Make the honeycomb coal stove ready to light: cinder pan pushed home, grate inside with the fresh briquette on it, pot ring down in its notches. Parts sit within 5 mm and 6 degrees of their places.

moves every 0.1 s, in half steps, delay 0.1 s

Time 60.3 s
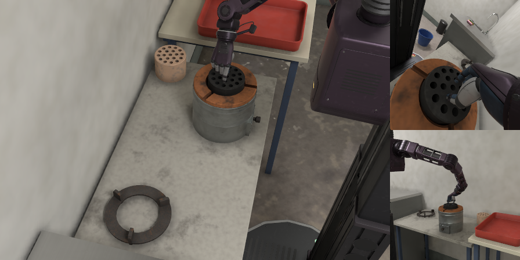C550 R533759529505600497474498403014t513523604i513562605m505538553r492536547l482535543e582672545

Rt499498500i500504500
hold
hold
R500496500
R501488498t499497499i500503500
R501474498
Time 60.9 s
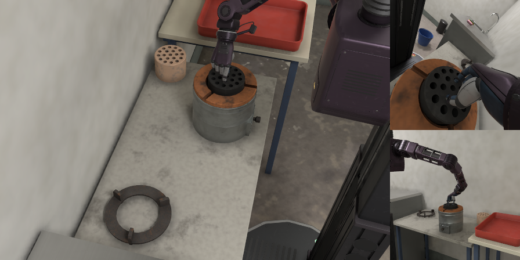C550 R533759528505600497474498403017t513521604i513565605m505538553r492536547l482535543e582672545

R501464498
R501472498t499496501i499496500m500499509r500498509l500498507
R499486497t501511499i501487498m500499508r500498508
Rt500498501i500496500m500499508r500499507
Rt501514497i501486497m500500502r500500501l500500501
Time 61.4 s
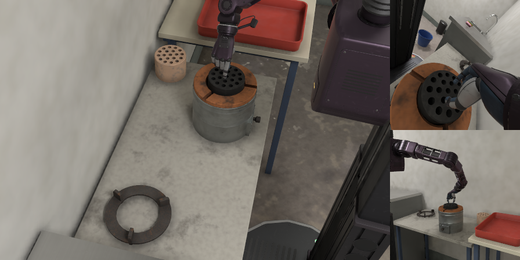C550 R533753529505600497474498403019t512518604i513563605m505536559r492534553l482533548e585669547

Rt500493501i499504501m500500501r500500501l501500501
hold
Rt499487502i500512502m500500505
Rt500484502i501515502m499506522
Rt500478500i504522500m498527538
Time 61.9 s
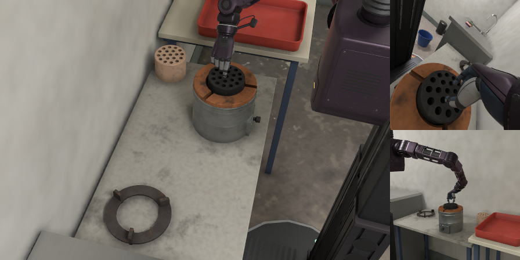C550 R533753529505600497474498403020t513517604i513562605m505536563r492534555l482533550e585669547

Rt500477499i504521499m498548537
Ri505515498m501548522
Ri504507498m502529505
Rm502513499
hold
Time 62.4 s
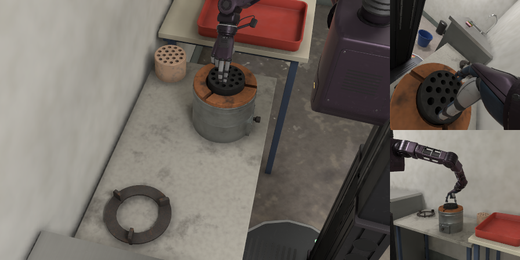C550 R533753529505600497474498403081t512491604i518588605m504583606r492534555l482533550e585669547

Rm500502500
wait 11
R501496498t500502500i501501499m500498500
R500476496503492499500t500516501i501490500m500487500
R499454493504484500500t500516501
R494440484506472501500t500514500i500492499m500487500
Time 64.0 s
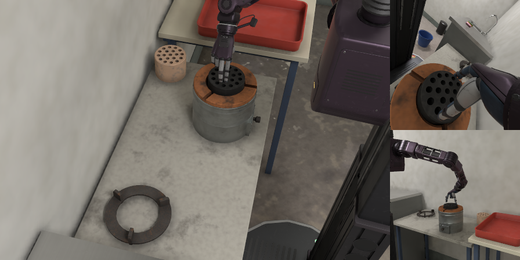C550 R533751528505600497476498403078t512494604i520583606m505586605r492534555l482533550e585668547

R490438475509466500500t500505500i500493499m500489500
R485450466509462500500t500505500i500496500m500495500
R480462458509460500500i500495500m500495500e462484496
R478476452509460500500t500507500i500498500m500499500
R476486449508460502500t501519498i499492500m500492499r500500498l500500498
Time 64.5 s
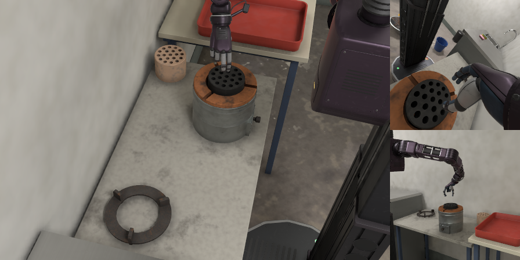C550 R530739524504600505501505400051t512508604i520572605m505571605r492534555l482533550e581663547

R475496444507462503500t501507500i500496500m500497500r500500499l500500499
R473504441509462504500t500496500i500499500m500500501r500500501l500500501
R472510438509462504500i500503500m500503501l500500501
R471516435509460504500r500500501e437510470
R472520434508460506500e435512465
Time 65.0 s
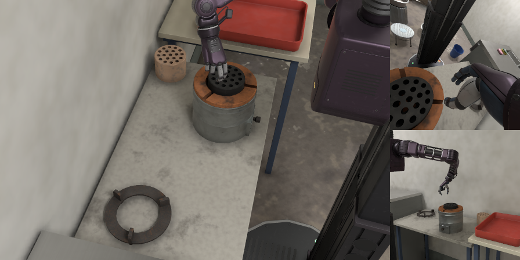C550 R523738509498599514538513408041t513514604i520567605m505568606r492534555l482533550e567664543

R472522434506460505500e435512460
R472522434506460507500e438514458
R471522435506462507500e440516454
R472522434506462507500e443516451
R472522434506462507500e441506446
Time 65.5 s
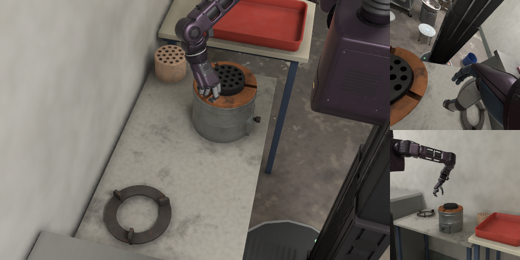C550 R514743493488598517566521428045t512511604i520569605m505568606r492534556l482533550e551667533

R472522434505460509500e440500441
R471522435504460511500e448502442
R473522436504462511500e455510441
R471520435504462511500
R473520436502462510500
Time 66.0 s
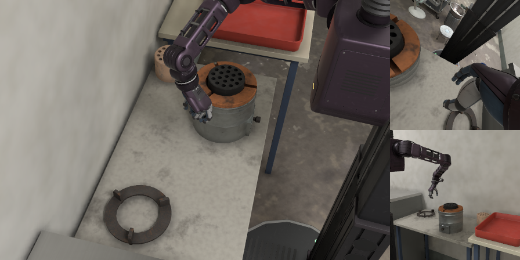C550 R507749479476596515583528453045t512511604i520569605m505568606r492534556l482533550e537669518

R473522436502460510500
R473522436502460510500
R471522435502462510500
R471522435500462509500
R470522437499460511500
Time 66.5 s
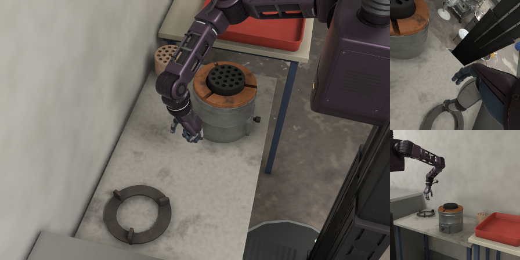C550 R498755461464593506592537487045t512511604i520569605m505568606r492534556l482533550e529674502

R470522437498460510500e485512433
R470522437498460510500
R472522438498462510500e499524440
R474520442498464510500e507538443
R479516455498472508500e512536457
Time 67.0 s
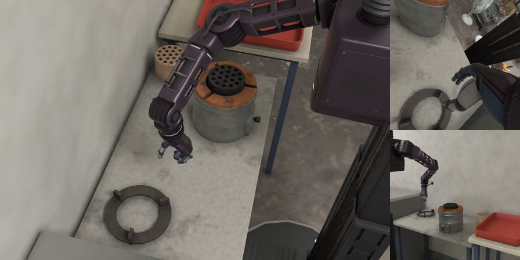C550 R489761445457590491588544518045t512511604i520569605m505568606r492534556l482533550e525678485

R484512468497480505500e510528469
R492506483e506516483
R499502493499496502500
hold
hold
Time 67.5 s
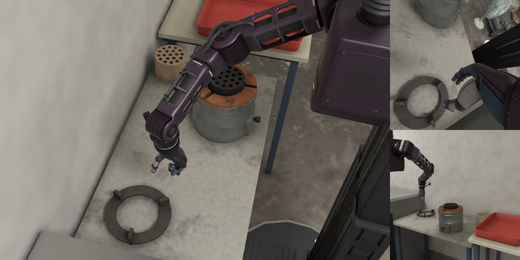C550 R486764438456588483583547530045t512511604i520569605m505568606r492534556l482533550e527684477

hold
hold
hold
R502500501
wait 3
R501504498
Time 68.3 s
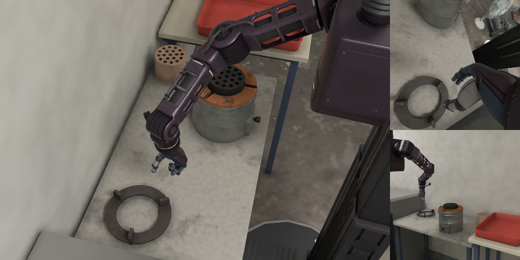C550 R486764438456588483582548531045t512511604i520569605m505568606r492534556l482533550e527684478

R501514498e500514500
R501528498e499530502
R501542498e499544502
R501552498e502550496
R501556498e503552495
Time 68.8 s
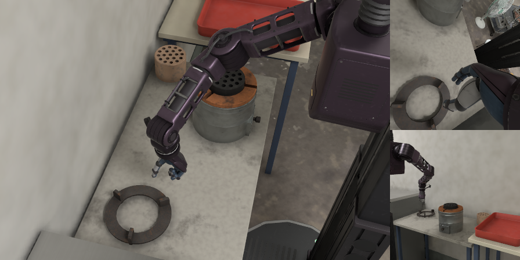C550 R486769438456588483582548531045t512511604i520569605m505568606r492534556l482533550e527690477

R503552499e502550496
R503546499e501546498
R503542499e500542500
R501540498e500542500
R501540498e499542502
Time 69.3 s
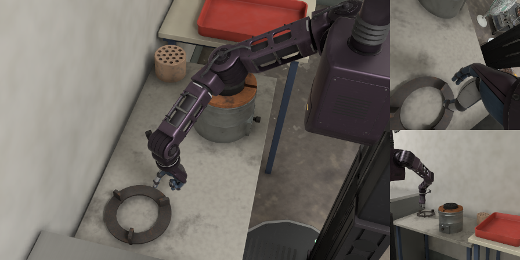C550 R486782438456588483582548531045t512511604i520569605m505568606r492534556l482533550e528702477

R501542498e499544502
R500542500e499544502
R500534500e497538505
R502520501e497526507
hold
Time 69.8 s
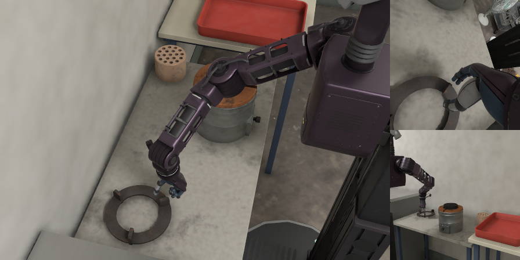C550 R486793438456588483583548531045t512511604i520569605m505568606r492534556l482533550e527713477

R501500498
hold
hold
hold
R501518498
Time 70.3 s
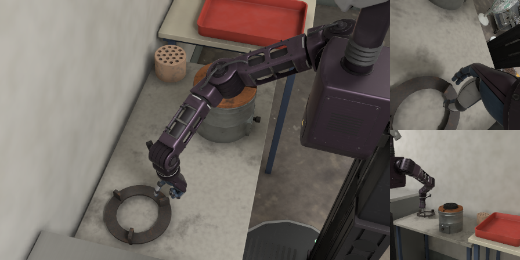C550 R486793438456588483582548531045t512511604i520569605m505568606r492534556l482533550e527714478

R501536498e515532478
R501544498e520538472
R501542498e520534472
R501538498e518528471
R503534499
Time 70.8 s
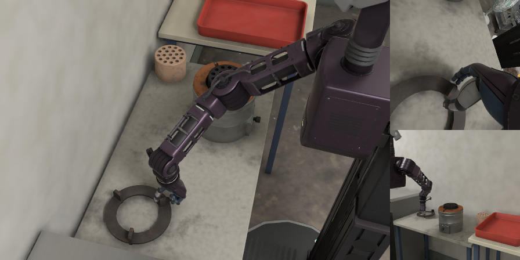C550 R486802438456588483583547531045t512511604i520569605m505568606r492534556l482533550e531720472

R503520499
hold
hold
R500500500t500506500i500495500m500495500
hold
Ri500495500m500494500
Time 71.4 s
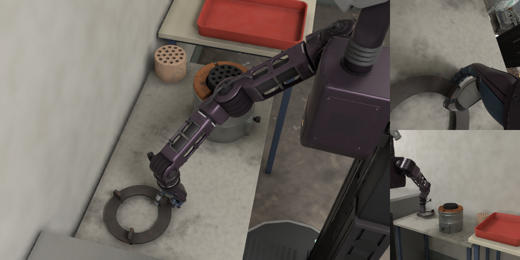C550 R486806438456588483582548531045t512511604i520569605m505568606r492534556l482533550e533723469

Rt500499500i500495500m500494500
Ri500494500m500494500
Rm500500499
Rt501518497i499493498m500492497r500500499l500500499
Rt503536489i499486496m499485494r500500497l500500498
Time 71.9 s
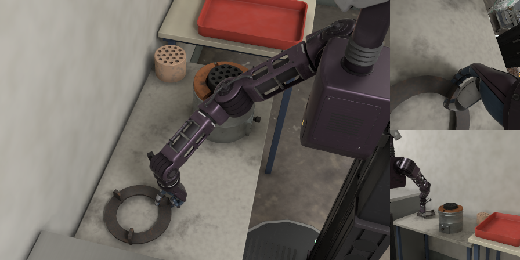C550 R486806438456588483583547531037t512511604i520561606m505561606r492534556l482533550e533723469

Rt506546479i498479492m499478490
Rt505543481i498479493m499477490l501500498
Rt505541482r500500498l501501498
Rt505540482i497479493r500500498
Rr500500498l500500498
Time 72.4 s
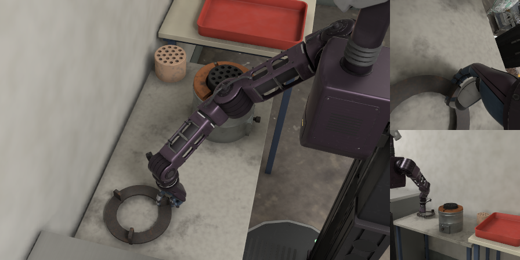C550 R486806438457589483583546531031t513517604i520560605m505562605r492534552l483533547e532723468

hold
R501498498m500476489r500500498l500500498
R501478498499506506500
R501450498499512506500
R499418497499522506500t504538482i498477492m498475489r500501498l500501498
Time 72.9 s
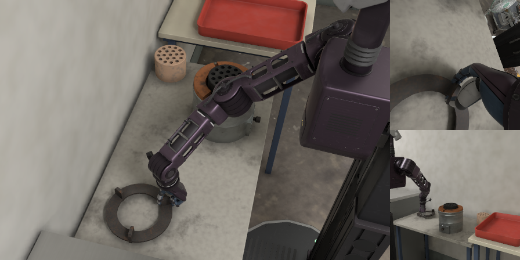C550 R486804438457589485584545529031t513519603i519561605m507563605r492534549l482534545e532723469

R501400498497532505500
R502386501497540505500e475450563
R502384501497542505500e469428556
R503392504499540506500r499501499l500501500e468416545
R505396504499540506500e470406537
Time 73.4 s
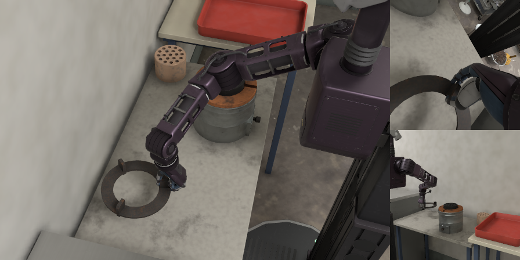C550 R487779438455589498589545503030t512519603i519561605m504563605r492534548l482534543e526711482

R506400507500542504500e475402530
R505406509500542504500e484404530
R506412511500542504500e490408526
R507414514500542504500e495402524
R508418517502542505500
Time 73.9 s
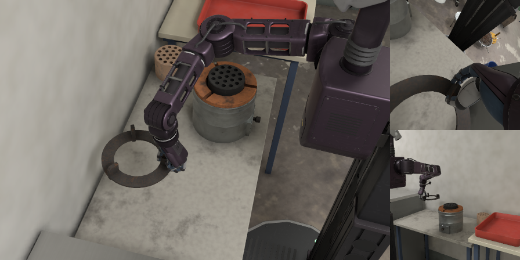C550 R488757442457589514585545472030t513520603i519561605m504562605r491535547l482535543e521689490

R511424519502540505500e507426528
R511430523502540505500e510442531
R513438528502540505500e515450538
R515446534502542505500e517456539
R518454537503542504500e518460537
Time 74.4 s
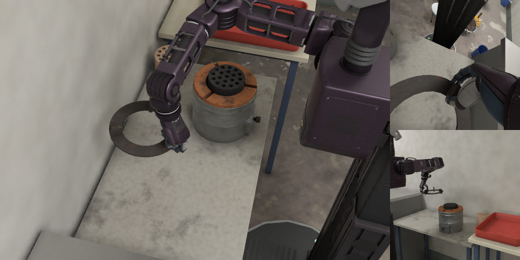C550 R491741448464589528569545444030t513520603i519561605m504562605r491535547l482535543e523673498

R520464542505540504500e521468541
R521476545505538504500e522474542
R514486531505524504500t504537483r500501500e516484527
Re506490507
hold
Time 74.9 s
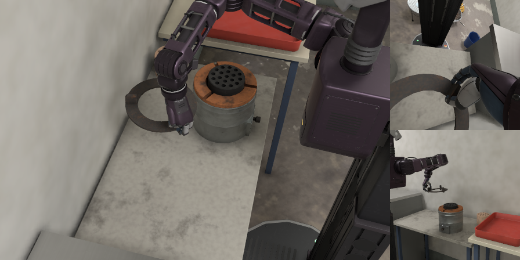C550 R495735459474589537550546427030t514519603i519561605m504562605r491536547l482535543e529667509

hold
hold
R504494497507500503500
R506494501506504505500
R513490519506516505500
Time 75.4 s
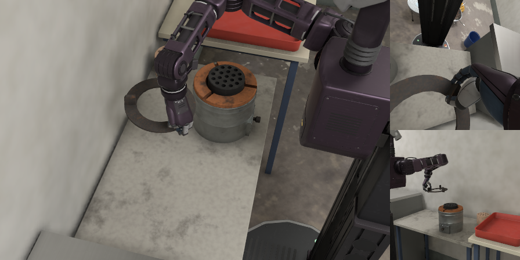C550 R495735458474589538550546427029t513520603i519561605m504562605r491536547l482535543e529667508

R521486541506530505500
R525486556505538503500t503537483e532482546
R526486558505542503500e537480548
R525486556505542503500e540480547
R524484553505540503500e539482543
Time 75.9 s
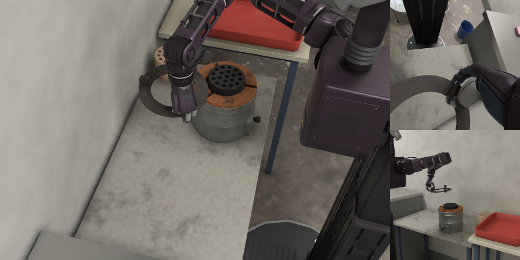C550 R500734471485588545527547416029t512520603i519561605m504562605r491536547l482535543e535664518

R525486554505540503500e540486541
R525486554505540503500e543484540
R525486554505540503500e546486539
R525486554506540501500e547488537
R525486556506540501500e545490532
